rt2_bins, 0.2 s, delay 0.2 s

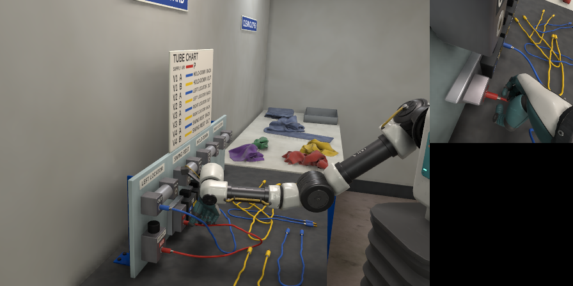R 597 -400 893, 43 14 -89, -43 -83 -34, 11, tips 18 28 106, 18 66 108, 6 43 73, -10 40 66, -21 39 61. Base. Camera 633 764 1510, -8 -96 -26, -100 7 3

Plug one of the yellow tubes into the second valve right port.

0 114 121 144 126 130 119 229 128 128 128 128 128 128 128 128 128 128 128 128 128 128 128 128 128 128
